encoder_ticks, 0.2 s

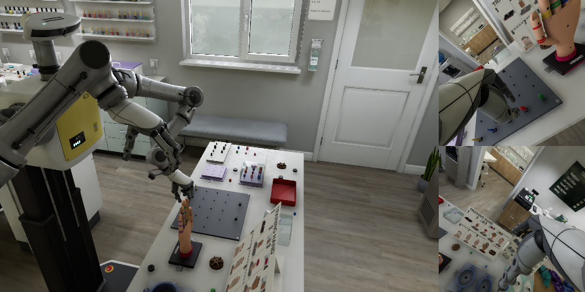R joints 70 75 -25 117 -99 102 -128, 514 -258 573, 0 0 -100, 100 0 0, 104, tips 9 -10 133, 25 112 135, 7 113 135, -11 113 131. L joints 56 53 -121 129 -8 -78 126, 411 181 72, 0 0 -100, -100 0 0, 6, tips 16 -34 134, 17 -65 135, 7 -47 80, -11 -43 72. Torso joints 880. Base. Camera 812 -812 951, -20 85 -49, 97 24 1
2849,2902,1760,3374,916,3208,593,104,9,-10,133,25,112,135,7,113,135,-11,113,131,2680,2650,669,3518,1956,1162,3481,6,16,-34,134,17,-65,135,7,-47,80,-11,-43,72,880,0,0,2048

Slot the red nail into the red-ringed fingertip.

2849,2902,1759,3373,915,3208,593,104,9,-10,133,25,112,135,7,113,135,-11,113,131,2676,2651,668,3515,1953,1162,3482,0,18,-53,128,20,-46,128,7,-47,76,-11,-43,69,880,0,0,2048
